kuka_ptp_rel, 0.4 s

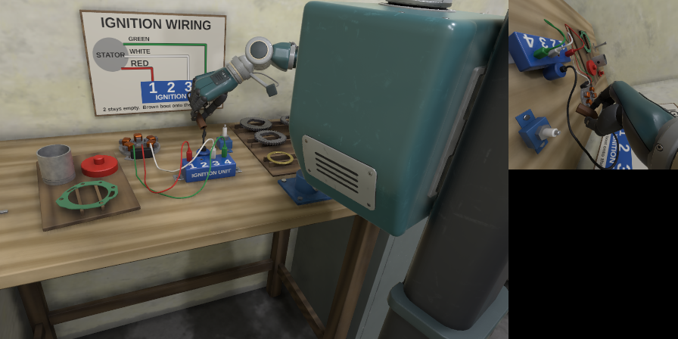R joints 68 47 -74 95 101 -45 -71, 595 -48 90, 47 18 -87, -14 98 13, 6, tips 16 31 124, 16 60 125, 7 45 63, -10 43 56, -22 42 51. Torso joints 658. Base. Camera -172 406 427, 66 -57 -48, -62 -78 8

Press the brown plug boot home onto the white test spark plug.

PTP_REL {A1 -11.80, A2 10.77, A3 9.43, A4 9.76, A5 7.71, A6 9.13, A7 -27.59}
GRIP(0.0)
SET_thumb({thumb_x 1.6, thumb_y 5.6, thumb_z -3.9})
SET_index({index_x 1.9, index_y -5.9, index_z -3.9})
